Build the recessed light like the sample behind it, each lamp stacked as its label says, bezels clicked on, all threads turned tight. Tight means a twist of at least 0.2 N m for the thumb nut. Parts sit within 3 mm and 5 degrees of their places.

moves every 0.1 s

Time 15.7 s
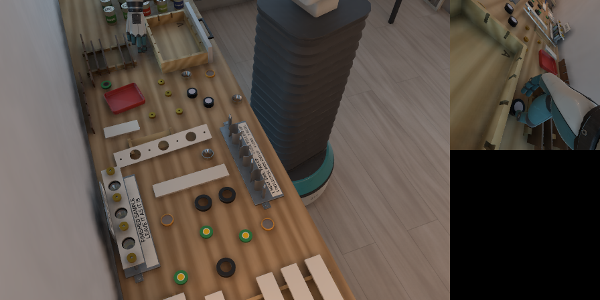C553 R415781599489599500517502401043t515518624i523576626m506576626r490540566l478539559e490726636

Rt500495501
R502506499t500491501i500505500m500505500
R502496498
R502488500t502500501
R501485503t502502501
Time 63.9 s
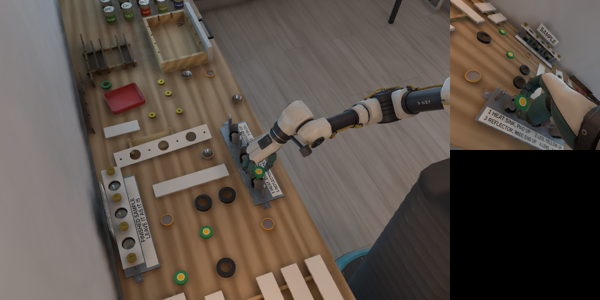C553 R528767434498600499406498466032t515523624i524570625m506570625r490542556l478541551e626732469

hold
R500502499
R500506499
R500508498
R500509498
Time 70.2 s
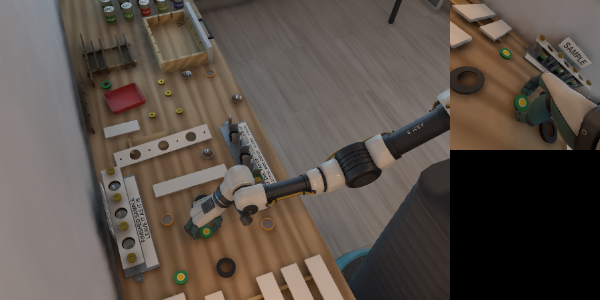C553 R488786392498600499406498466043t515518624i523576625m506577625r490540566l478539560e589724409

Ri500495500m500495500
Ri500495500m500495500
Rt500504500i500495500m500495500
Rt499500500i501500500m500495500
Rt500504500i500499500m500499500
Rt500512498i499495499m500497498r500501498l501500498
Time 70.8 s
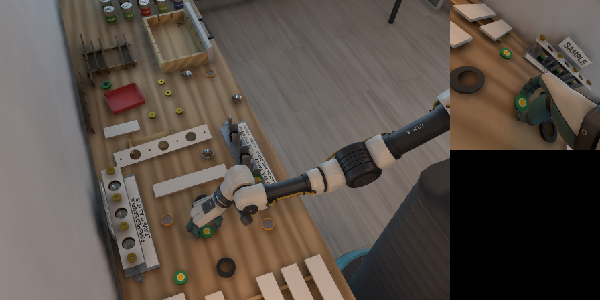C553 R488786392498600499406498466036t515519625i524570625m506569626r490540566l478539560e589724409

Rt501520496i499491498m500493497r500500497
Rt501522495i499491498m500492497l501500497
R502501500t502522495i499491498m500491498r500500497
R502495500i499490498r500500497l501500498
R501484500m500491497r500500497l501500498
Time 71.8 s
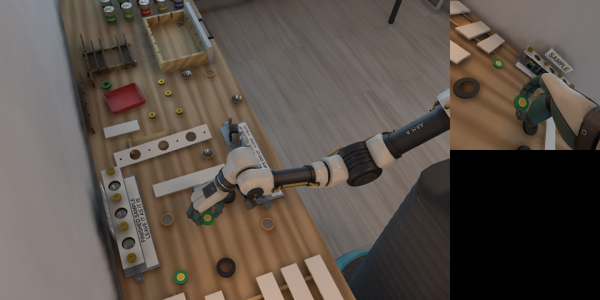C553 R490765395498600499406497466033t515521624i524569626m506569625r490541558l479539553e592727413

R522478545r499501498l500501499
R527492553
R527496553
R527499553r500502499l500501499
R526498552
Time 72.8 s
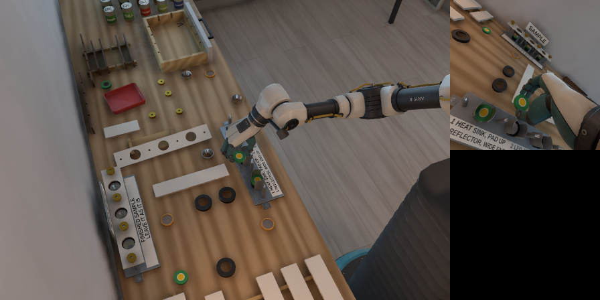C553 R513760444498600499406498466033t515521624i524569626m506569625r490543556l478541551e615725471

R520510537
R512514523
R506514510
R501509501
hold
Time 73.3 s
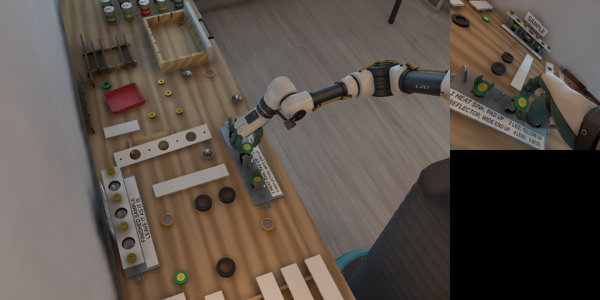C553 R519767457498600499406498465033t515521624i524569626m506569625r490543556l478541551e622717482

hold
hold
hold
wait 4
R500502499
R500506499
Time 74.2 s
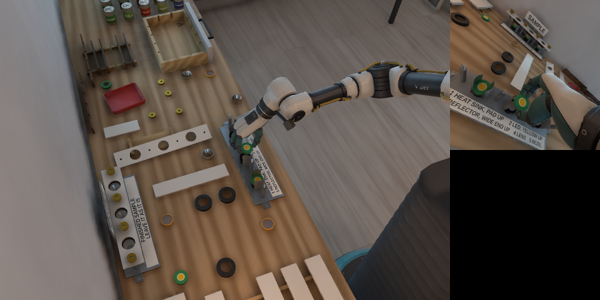C553 R519768457498600499406498466033t515521624i524569626m506569625r490543556l478541551e622718482

R500508499
R500509499
R501511499
R501513499
R501514499
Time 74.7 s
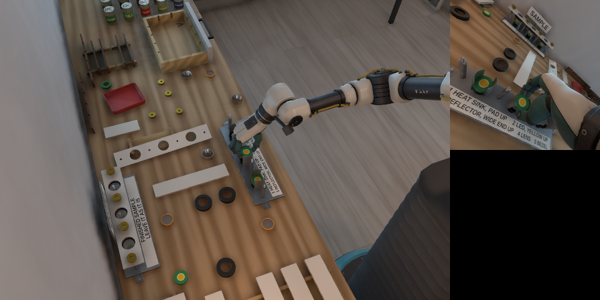C553 R519774457498600499406498466033t515521624i524569626m506569625r490543556l478541551e622722478

R501515499
R501512499
R501509499t503521495
hold
hold
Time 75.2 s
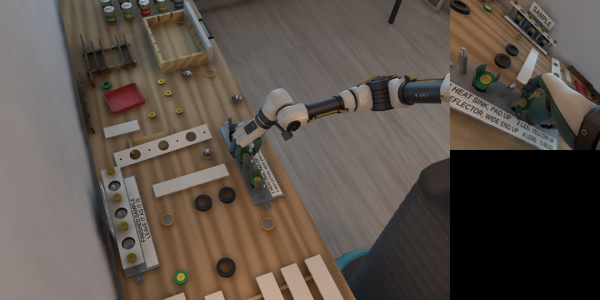C553 R519779457498600499406498465033t515521624i524569626m506569625r490543556l478541551e622725475

hold
Rt502516497i499492498m500493498
Rt501505499i500497499m500498499
Rt500499500i500501500m500501500
Rt500497500i500503500m500503500
Rt500495500i500505500m500505500
Rt500487500i499515500m500514500r500498504l500499501
Rt500492500i499512500m500512500r500499503l501498505
Rm500508500r500498507l500499504
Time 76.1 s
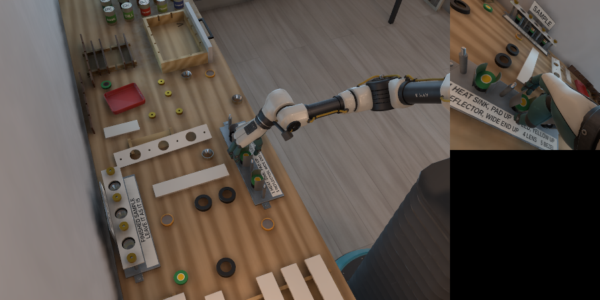C553 R519779457498600499406498466053t515512624i524580626m506579625r490542558l478541552e622725475

Ri500501500
Rr500500504l500500502
Rr500500502
R500493499r500500502
R500486499l501500502
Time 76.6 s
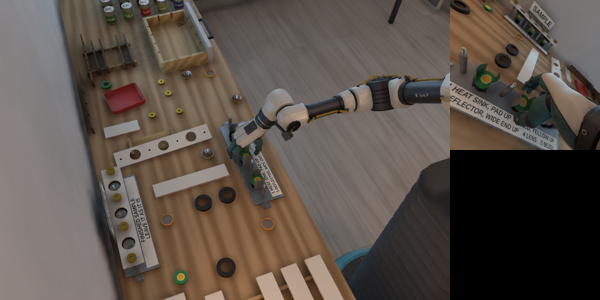C553 R519778457498600499406498466059t515510624i524583626m506584625r490541564l478540557e622725475

R500475500r500500502
R501467499
R501464499l500500501
R501466499
R501474499l500500501
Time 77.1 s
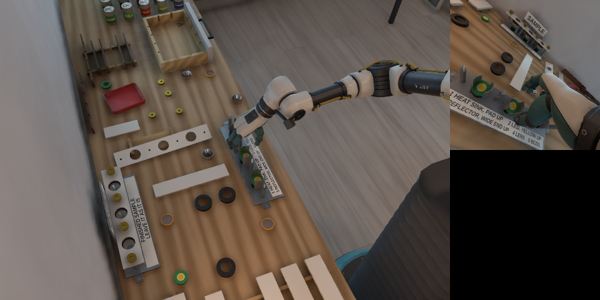C553 R519764457498600499406498466059t515510624i524583626m506584625r490541566l479539559e621716483

R501483499
R501492499
hold
hold
B501500501
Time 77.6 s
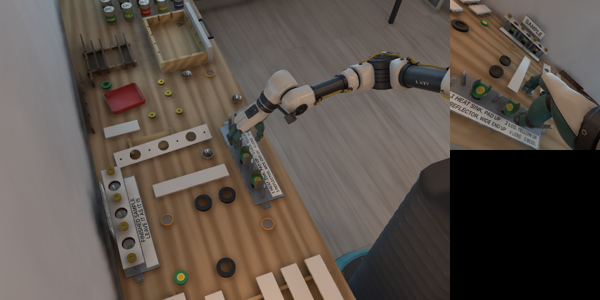C553 R519760457498600499406498466059t515510624i524583626m506584625r490541566l479539559e621712485

B504503510
B511508527
B519514546
B525518559
B526520563
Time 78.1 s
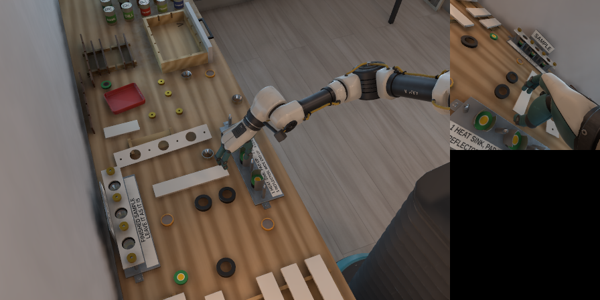C553 R507760433498600499411497455058t515510624i524583626m506584625r490541566l479539559e605713472

B526519561
B521515549
Rm500499500 B513509531
B504504513
hold
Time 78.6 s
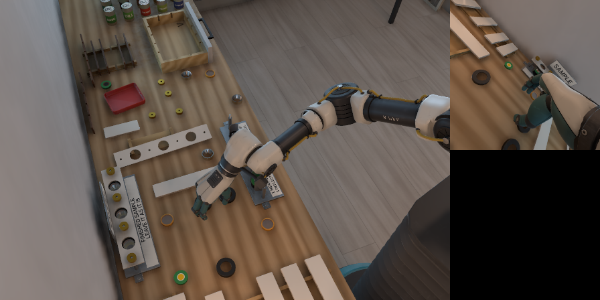C553 R494760397499600499418498442058t515510624i524583626m506583625r490541566l479539559e586711453

hold
R501498499
hold
hold
hold
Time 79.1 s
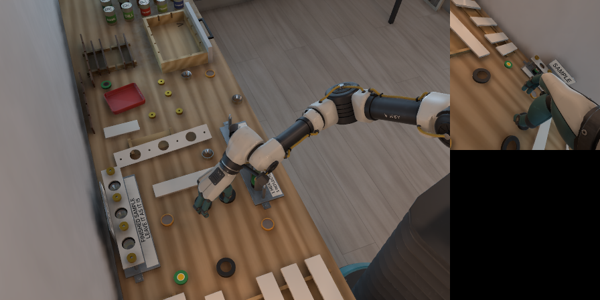C553 R495760399498600499418498443058t515510624i524583626m506583625r490541566l479539559e586712453

hold
hold
R498498494500502500500
R493498486500504500500
R486499473500508500500
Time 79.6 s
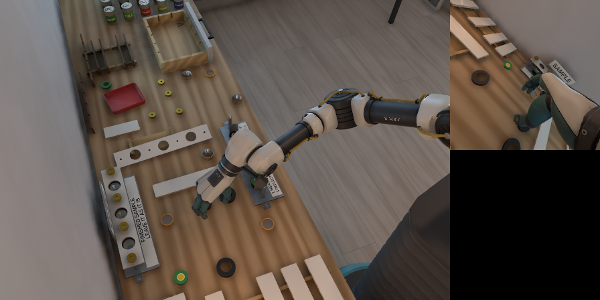C553 R494760397498600498417498445058t515510624i524583626m506583625r490541566l479539559e586716448

R480499464500511500500
R476499455500513500500
R474498452501514500500
R473498450501515501500
R474499451501515501500
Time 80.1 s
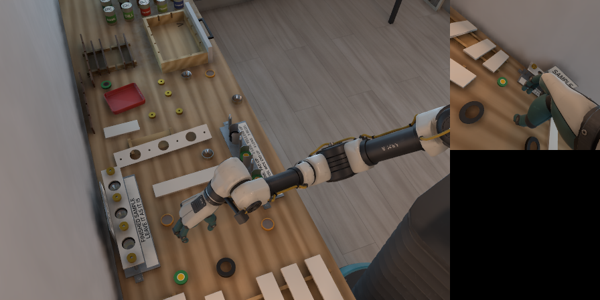C553 R483760379499600499408498461058t515510624i524583626m506583625r490541566l479539559e578732412

R475506453501514501500
R477514457500513500500
R484525468500509501500
R491531481500506501500
R497528493
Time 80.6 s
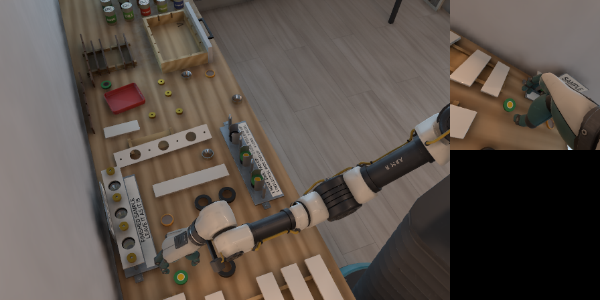C553 R472769358499600499402498481058t515510624i524583626m506583625r490541566l479539559e573727386

R499519499
R501509500
R501504500
hold
hold
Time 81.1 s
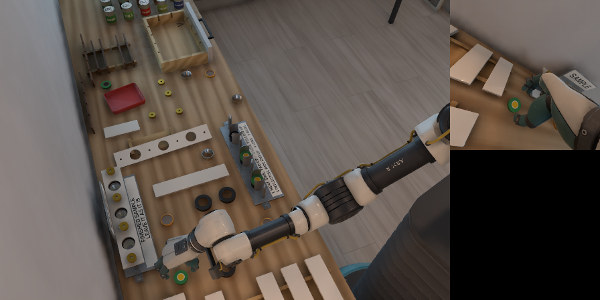C553 R471776357498600499402498482058t515510624i524583626m506583625r490541566l479539559e573727384

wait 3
R502497501
hold
hold
R502498500
hold
hold
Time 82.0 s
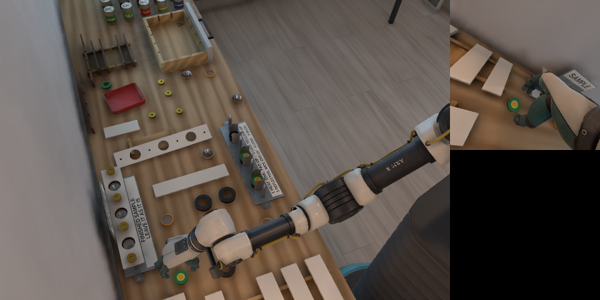C553 R471775358498600499402498482058t515510624i524583626m506583625r490541566l479539559e574727384

R502510500t500505500i500496500m500495500
R502521499
R502525499t500505500i500496500m500495500
R501518499t500501500i500499500m500499500
R501512500t500508499i500496499m500496499r500500498l500500499
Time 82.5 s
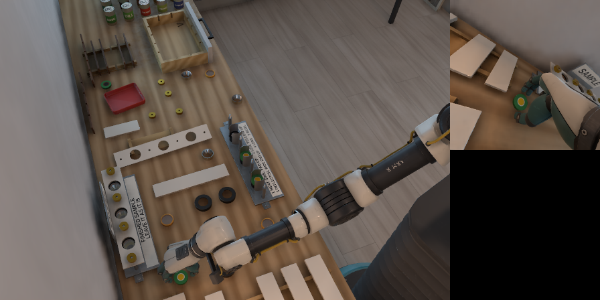C553 R471785358498600499402498482048t515515624i524579626m506578625r490541566l479539559e574727383

R501508499t500503500i500498500m500498500r500499500l500499500
Rt500510499i500494499m500494499r500500498l500500499
Rt500499500i500501500m500501500r500500501l500500501
Ri500501500
Rt500497501
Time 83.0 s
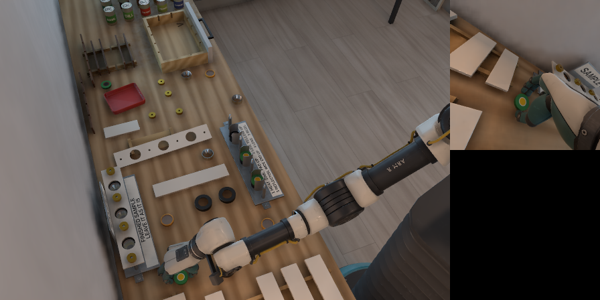C553 R471786357498600499402498482043t515518624i524577625m506576625r490540566l478539560e573726382

hold
Rt500504500i500495500m500496500
Rt500505500
Rt500505500i500495500
Rt500505500i500495500m500496500
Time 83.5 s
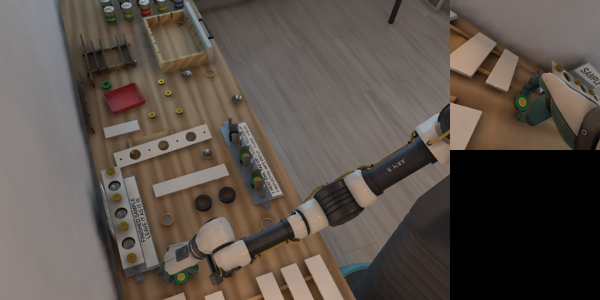C553 R471786357498600499402498482038t515519625i524572625m506572625r490540566l478539560e573726382

Rt500505500i500495500m500496501
R502502500t500501500i500495500m500496501
Ri500501500m500495500
Rt500503500i500499500m500499500
Rt501511498i499496499m500497498r500500499l501500499
Rt502519496i499491498m500494497r500500497l501500497
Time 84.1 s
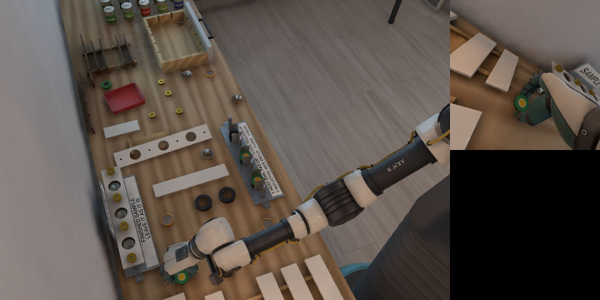C553 R471785357498600499402498482035t515518625i524569626m506569626r490540566l478539560e573726382

Rt502524494i499490497m500491496
Rt502522495r500500497
R502498500i499490497m499491497r500500497l501500498
R502491500l501501498
R502478500r500500497l501500498
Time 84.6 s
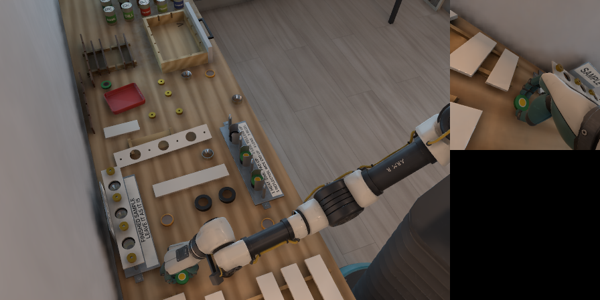C553 R471785357498600499402498482032t515520624i524568625m506568625r490540562l479540556e573726382

R502463500r500500497l500500498
R504453503500499501500
R506447506500497500500r500501497l500500498
R512454514501492500500
R519466523500486500500
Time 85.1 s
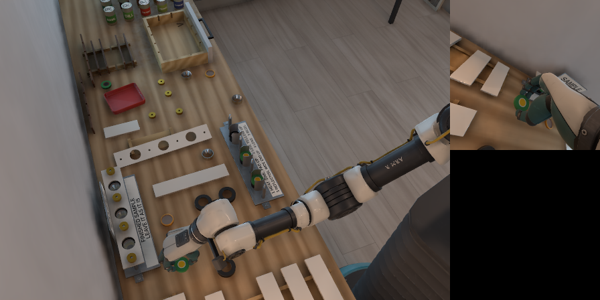C553 R473764360497600499403497478032t515521624i524568625m506568625r491541558l479540553e574729389

R525481530500482500500t501521495i498490498r499501499l500501499
R527491533500481499500
R526497531500481499500
R524499527500483499500r500501499l500501499
R519499521500487500500
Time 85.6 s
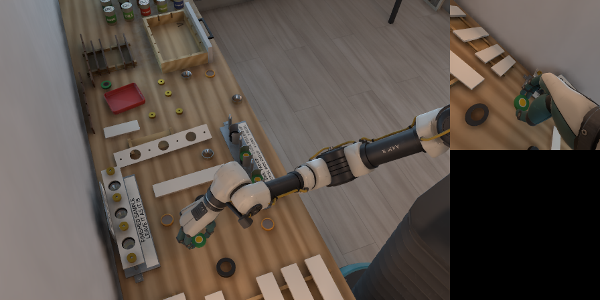C553 R485760375498600499414498450032t515521624i523568625m506568625r490542557l478541552e579731415

R513498514500491500500
R508498507500495500500
R504498503
hold
hold
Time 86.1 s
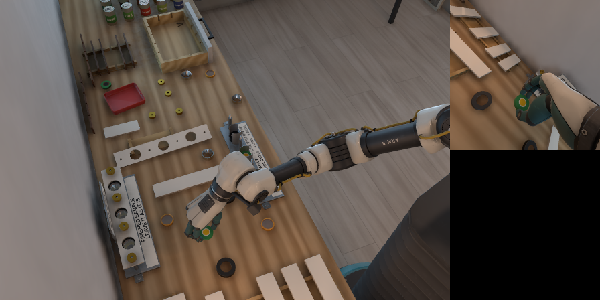C553 R489760379498600499418498442032t515521624i523568625m506568625r490542556l478541551e581730424

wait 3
R501499498
hold
hold
R501498500
hold
hold
B499499499
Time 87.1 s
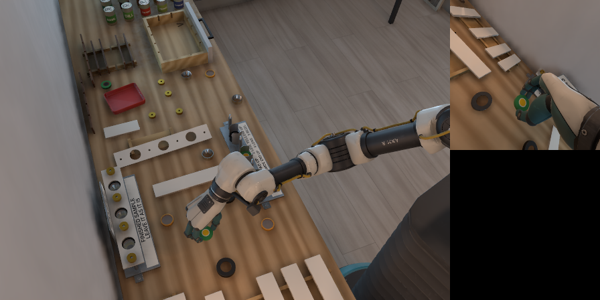C553 R489760379498600499418498443032t515521624i523568625m506568625r490542556l478541551e581730424

B496495496
B492490492
B487485487
B483480483
B479476480
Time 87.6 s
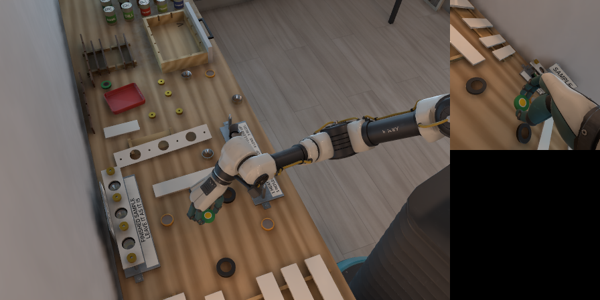C553 R490760395498600499416498446032t515521624i523568625m506568625r490542556l478541551e584730434

B476472477
B473469474
B471467472
Rt500521495i499489497m501492498r500501499 B470466471
B470466470
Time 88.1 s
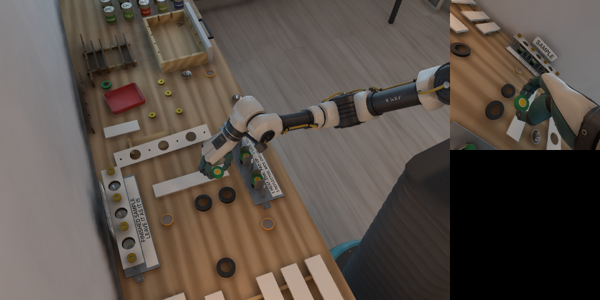C553 R497760433498600499411498454032t514521624i524568625m506568625r490543556l478541551e593730462

B471466471
B472467473
B474469474
Rt503521495m499490497 B477473477
B479476479
